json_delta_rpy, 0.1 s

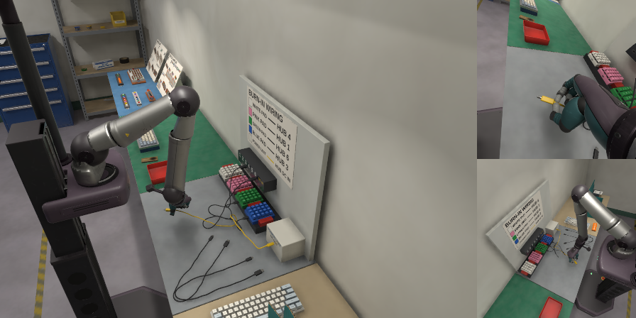R 306 48 874, -20 14 -97, 57 82 0, 0, tips 18 37 106, 19 52 108, 7 45 62, -10 43 56, -22 42 51. Base. Camera 150 -1076 1838, 31 78 -54, 92 -38 -2

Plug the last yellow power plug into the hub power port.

{"arm": {"position": {"x": 7.6, "y": -3.1, "z": 8.7}, "rotation": {"roll": 0.0, "pitch": 0.0, "yaw": -5.8}}}
